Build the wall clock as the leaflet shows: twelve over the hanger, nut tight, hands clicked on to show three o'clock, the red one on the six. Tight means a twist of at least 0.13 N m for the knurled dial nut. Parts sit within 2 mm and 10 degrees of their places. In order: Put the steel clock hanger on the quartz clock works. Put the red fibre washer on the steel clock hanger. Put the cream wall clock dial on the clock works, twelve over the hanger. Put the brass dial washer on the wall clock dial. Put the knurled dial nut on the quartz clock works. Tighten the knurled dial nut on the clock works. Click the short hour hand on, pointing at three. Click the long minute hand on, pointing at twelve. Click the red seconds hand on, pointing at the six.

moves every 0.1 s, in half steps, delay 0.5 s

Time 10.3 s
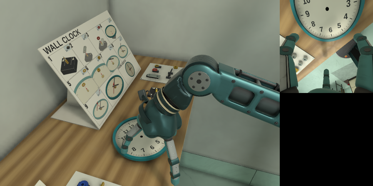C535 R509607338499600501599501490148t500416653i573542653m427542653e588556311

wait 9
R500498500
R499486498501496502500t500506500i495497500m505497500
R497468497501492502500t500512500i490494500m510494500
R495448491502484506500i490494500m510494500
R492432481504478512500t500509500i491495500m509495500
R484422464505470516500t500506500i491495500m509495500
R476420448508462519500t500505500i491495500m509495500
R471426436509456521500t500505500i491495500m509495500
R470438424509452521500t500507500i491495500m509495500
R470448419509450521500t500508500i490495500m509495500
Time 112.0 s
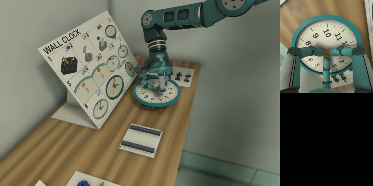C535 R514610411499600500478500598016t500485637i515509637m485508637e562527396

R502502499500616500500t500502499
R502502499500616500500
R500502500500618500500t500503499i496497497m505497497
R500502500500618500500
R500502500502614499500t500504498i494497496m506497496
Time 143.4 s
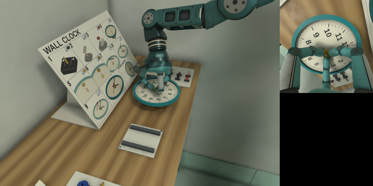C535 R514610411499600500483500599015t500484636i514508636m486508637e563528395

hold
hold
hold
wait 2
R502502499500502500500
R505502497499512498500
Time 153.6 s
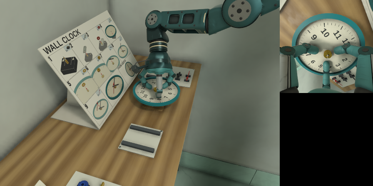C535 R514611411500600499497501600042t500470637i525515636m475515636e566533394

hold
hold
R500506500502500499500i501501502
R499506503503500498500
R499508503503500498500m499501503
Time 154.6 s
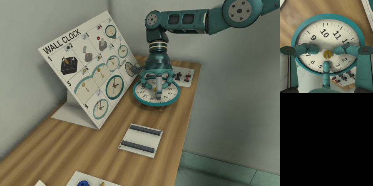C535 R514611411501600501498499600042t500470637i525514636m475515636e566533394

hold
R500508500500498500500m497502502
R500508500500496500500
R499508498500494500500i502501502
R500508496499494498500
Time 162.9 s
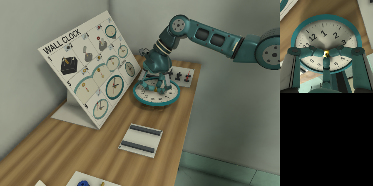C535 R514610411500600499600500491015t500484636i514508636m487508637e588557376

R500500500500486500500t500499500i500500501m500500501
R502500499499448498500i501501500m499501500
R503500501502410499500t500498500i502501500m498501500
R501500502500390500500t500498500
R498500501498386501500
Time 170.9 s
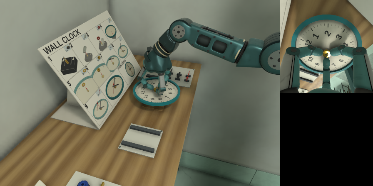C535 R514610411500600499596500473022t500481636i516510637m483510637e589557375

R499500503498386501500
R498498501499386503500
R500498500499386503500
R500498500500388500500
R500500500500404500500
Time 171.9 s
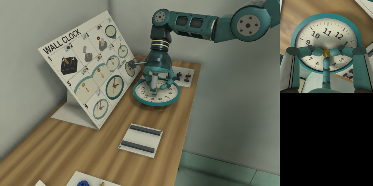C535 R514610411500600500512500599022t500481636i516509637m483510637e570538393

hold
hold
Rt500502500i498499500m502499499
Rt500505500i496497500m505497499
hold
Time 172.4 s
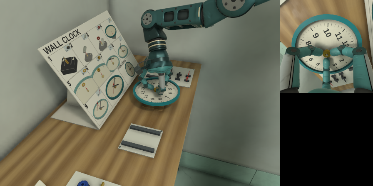C535 R514610411500600500477500597022t500481636i516509637m483510637e562527396

Rt500504500i495497500m504497500
R502500499t500500499i498499498m502499499
Rt500503497i495497496m505497496
hold
hold
Ri494496496
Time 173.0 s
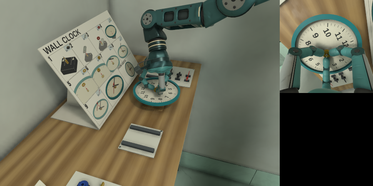C535 R514610411500600500477500597015t500485637i514508637m486508637e562527396

R502502499i493496495m506497496
Rt500504498m507496496
Rt500505497i492495494m507496495
Ri491495494m508495494
hold
Rt500506496i490494492m509495493
Ri489494492m510494493
hold
Rt500508495i488493491m511494492
Ri487492490m512493491
hold
Rt500509494i486492489m513492490
hold
R500502500500502500500t500510494i485491488m515492489
R500504500500520500500t500510493i484491487m515491488
R500502500500542500500
R502502499500560500500t500511492i483490486m516491487
R500504500500572500500t500512492i482490485m517490486
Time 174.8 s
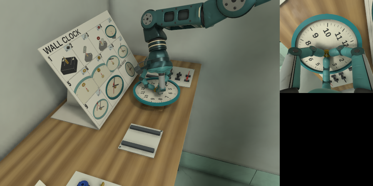C535 R514610411500600500478500597015t500485636i514508637m486508636e562527395

R500502500500580500500
R500502500500582500500t500513491i481489484m518490485
R500502500500582500500
R500502500500584500500
R500502500500584500500
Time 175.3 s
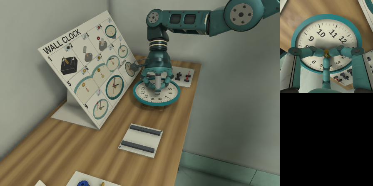C535 R514610411500600500509500600015t500485636i514508637m486508636e568535393

R500502500500584500500
R500502500500584500500
R502504499500584500500
R502504499500584500500
R502504499500584500500
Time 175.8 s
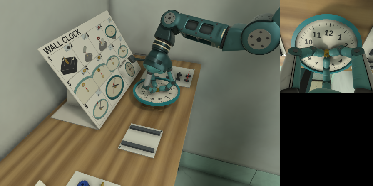C535 R514610411500600500578500562015t500485636i514508637m486508636e582551385

R502504499500578500500
R500504500500548500500
R500504500500520500500
hold
hold
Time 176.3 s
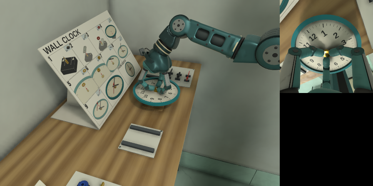C535 R514610411500600499600500494015t500485636i514508637m486508636e588556377

R500500500500500500500
hold
hold
hold
Rt500511492i484491488m515492488
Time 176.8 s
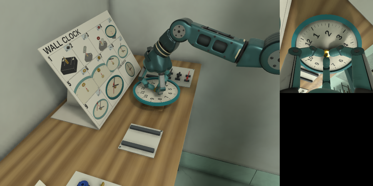C535 R514610411499600499596500473015t500485636i514508637m487508636e589557375

Rt500504497i494496496m506497496
Rt500499500i500500501m499500500
Ri501501500
Rt500498500i502501500m498501500
Rt500497500i503502500m497502500
Rt500497500i502501500
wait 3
R501500502500496500500
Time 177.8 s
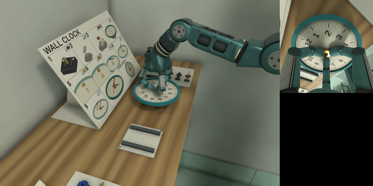C535 R514610411499600499596500473017t500484637i515509637m486508636e589557375

R503500501502486499500
R502500499502450499500
R502500499500412500500
R500500500498390501500
R498500501498386501500
R498500501501386502500
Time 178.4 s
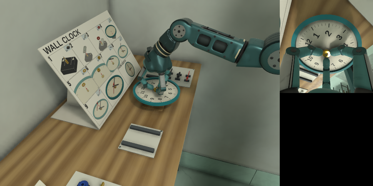C535 R514610411500600500597500477022t500481637i517510637m483510636e589557375

R498500501501386502500
R500500500500386500500
R500498500498390501500
R500498500498404501500
R500498500500420500500
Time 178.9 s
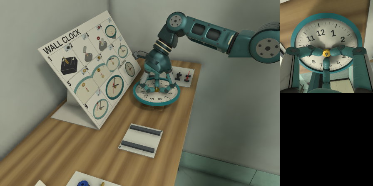C535 R514610411500600500584500554022t500481637i517510637m483510636e584553382

R500500500500430500500
R500500500500452500500
R502498499500478500500
hold
hold
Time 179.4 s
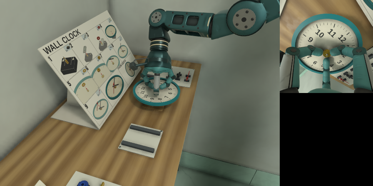C535 R514610411500600500499500600022t500481637i517510637m483510636e567535393

Rt500502500i498499500m501499500
Rt500506500i495497500m504498500
hold
Rt500505500i500500499m504498500
Rt500499500m504498500
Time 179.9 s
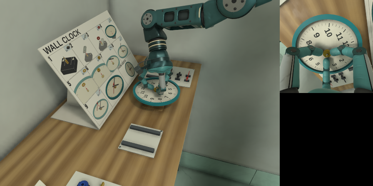C535 R514609411499600500477500597022t500481637i517510637m483510636e562528395

Rt500501499i496498498m502499499
R500502500t500505496i489494494m508495494
Rt500507495i488493493m509495493
Rt500508495i487493492m510494492
Rt500509493i485492490m512493490
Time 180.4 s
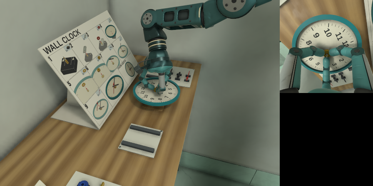C535 R514609411500600500477500597015t500486637i515509637m487508637e562528395

R500504500t500511492i484491488m514492488
Rt500512491i482490486m515491487
Rt500513490i480489484m517490485
Rt500514490i479488484
hold
hold
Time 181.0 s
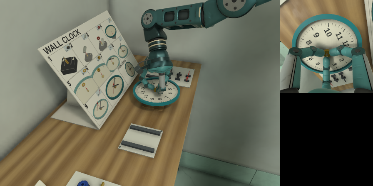C535 R514609411499600500477500597015t500486637i515509637m487507637e562527395

R500504500499524498500
R500504500499548498500
R500504500500564500500
R502506499500574500500t500514489m519489484
R502506499500584500500
R502506499499590498500
R500506500499590498500
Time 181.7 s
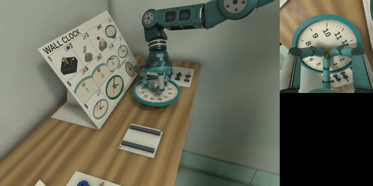C535 R514609411500600499493501600015t500486637i514508637m486508637e565532395

R502506499499590498500
R502504499500582500500
R502504499500554500500
hold
R502504499500506500500
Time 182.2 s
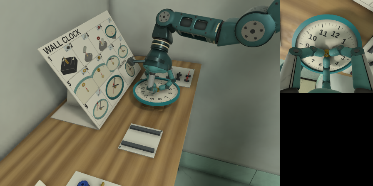C535 R514609411500600500560500580014t500486637i514508637m486508637e578547388

hold
hold
R500500500500500500500
hold
hold
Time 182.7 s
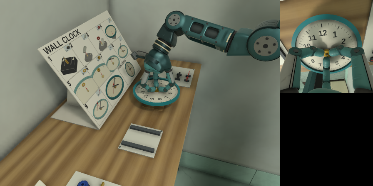C535 R514609411500600500585500552014t500485637i514508637m486508637e583552383

hold
Rt500512492i483491487m515491488
Rt500505497i493496496m506496496
Rt500499500i500500501m499500500
Ri501501500
Rt500497500i502501500m498501500
Rt500497500i503502500m497502500
Rt500496500
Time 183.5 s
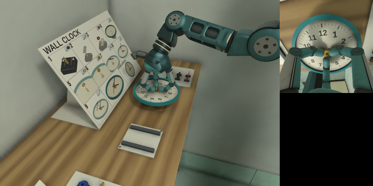C535 R514609411500600500585501552015t500485637i514508638m486508637e584552383

Ri501501499
Rt500499499
hold
hold
Rm500500499
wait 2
Rt500505500i496497500m504498500
R502502499
R502502499500502500500i496497500m504498500
R502502499t500504500i499500500m504497500
R502504499t500500499i499499499m501499499
Rt500505496i492495494m508496494
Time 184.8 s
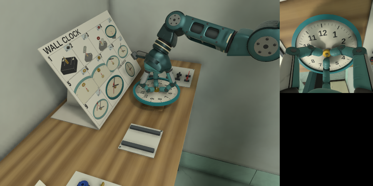C535 R514609411500600500585500552022t500481636i517510637m483510636e584552383

Rt500510492i485491488m514492488
Rt500514490i481489484m518490484
Rt500513490
hold
R502504499499504498500
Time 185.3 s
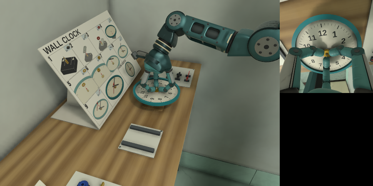C535 R514609411499600500586501551015t500485637i514508637m487508637e584552383

R502504499499528498500
R502504499500556500500
R503504501500570500500
R502504499499574498500
R502504499499576498500
R502504499500570500500
R500504500500546500500
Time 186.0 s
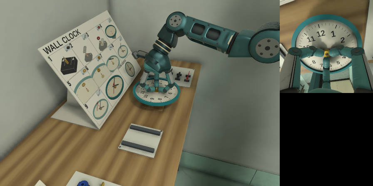C535 R514610411500600500594500534015t500485636i514508637m486508636e586554381

R500504500500520500500
hold
hold
Rt500511493i485491489m514492489
Rt500504498i495497497m505497497
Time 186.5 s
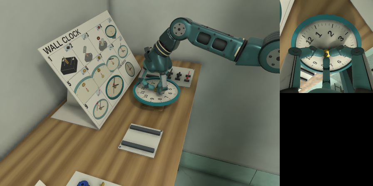C535 R514610411500600499598500478015t500485636i514508637m486508636e589557376

Rt500499500i501500500m499500500
Rt500498500
Rt500497500i502501500m498501500
Rt500497500i503502500m497502500
hold
Ri501501500
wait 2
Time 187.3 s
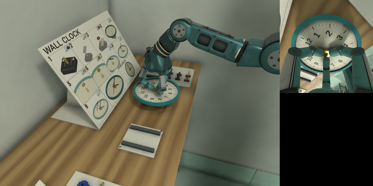C535 R514610411500600499597500476015t500484636i514508636m486508636e589557375

R500488500t500502499i498499499m501499499
R504478502501500502500t500504498i496497497m504497497
R511466514504500507500t500501499i499499499m501499499
R523464528509498513500t500503499i496498498m504498498
R536472545517498527500t500498502i501501502m499501502
R549486561524498534500
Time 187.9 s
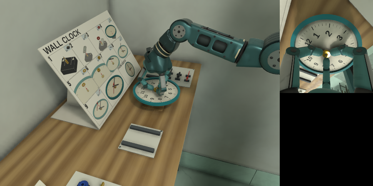C535 R514610411500600499597500476022t500481636i517510636m483510636e589557375

R557496570525498531500
R559502576522496519500t500499500
R558508582514496503500
R553514582502496489500
R547520579486496475500
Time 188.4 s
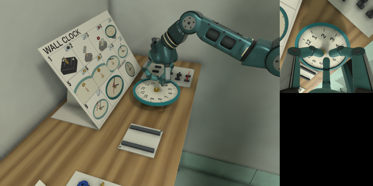C535 R519602418486599508596516478015t500484636i514508635m486508635e600562373

R542526573476496466500
R534532557472498468500
R526540540477498475500
R515536519486498485500
R506526506
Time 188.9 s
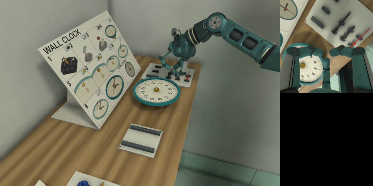C535 R533604439479596518596524483019t500482636i515509636m485509636e604561379

R501514497
R499504498
hold
hold
hold
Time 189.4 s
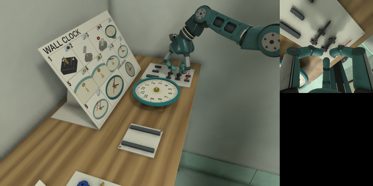C535 R541612450499600499599500483019t500482636i515509636m485509636e597554393

hold
hold
R500508500
R498518501
R498522501
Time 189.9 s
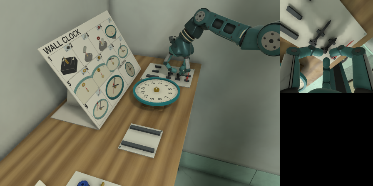C535 R541614449500600500599500483019t500482636i515509636m485509636e597554393

R498520501
R500514500
R499510498
hold
hold
hold
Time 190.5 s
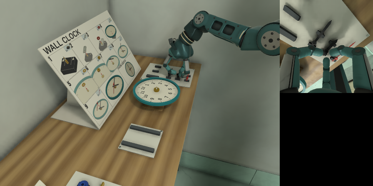C535 R540617449500600499599500483019t500482636i515509636m485509636e596553393

Rt500505500i496497500m504498500
hold
Rt500505500m504498500
Rt500504500i495497500m504497500
Rt500504500m504498500
Rt500504500i496497500m504497500
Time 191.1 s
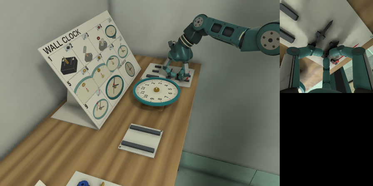C535 R540619449500600500599500483019t500482636i515509636m485509636e596553393

Rt500501499i498499498m502499498
Rt500502497i495497495m505497495
Rt500504495i493496493m507496493
Rt500504496i494496494m507496494
Rt500504497i494496495
